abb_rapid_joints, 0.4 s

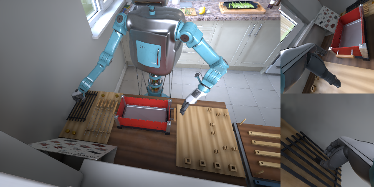R joints 47 14 -25 58 -16 -88 82, 602 -360 93, 3 -8 -100, 34 -94 9, 26, tips 15 26 124, 22 68 126, 4 67 126. L joints -8 49 27 122 67 -80 -14, 382 401 218, 0 0 -100, -91 42 0, 96, tips 15 13 123, 21 -104 125, 4 -106 125. Torso joints 350. Base. Camera 908 430 921, -53 -37 -76, -49 87 -8
T_ROB_R: MoveAbsJ [47.1,13.7,-24.7,58.0,-15.6,-87.9,82.2], vmax, fine, tool0;
T_ROB_R: g_MoveTo 26.0;
T_ROB_R: Set_thumb [15.0,26.2,124.0];
T_ROB_R: Set_index [21.5,67.6,125.7];
T_ROB_R: Set_middle [3.8,66.9,125.6];
T_ROB_L: MoveAbsJ [-7.6,49.5,26.7,121.8,67.4,-80.5,-13.5], vmax, fine, tool0;
T_ROB_L: g_MoveTo 96.0;
T_ROB_L: Set_thumb [14.8,12.7,122.8];
T_ROB_L: Set_index [21.2,-104.5,124.6];
T_ROB_L: Set_middle [3.6,-106.3,125.3];
Set_torso [349.9];
Set_base [0.0,0.0,0.0];

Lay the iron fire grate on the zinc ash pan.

T_ROB_R: MoveAbsJ [46.8,13.1,-24.7,55.3,-15.6,-85.2,82.9], vmax, fine, tool0;
T_ROB_R: g_MoveTo 26.3;
T_ROB_R: Set_thumb [14.9,26.2,124.0];
T_ROB_R: Set_index [21.5,67.5,125.7];
T_ROB_R: Set_middle [3.8,66.8,125.6];
T_ROB_L: Set_thumb [14.8,12.9,123.1];
T_ROB_L: Set_index [21.8,-106.4,123.7];
T_ROB_L: Set_middle [4.4,-106.4,124.5];
Set_base [0.1,0.0,0.0];
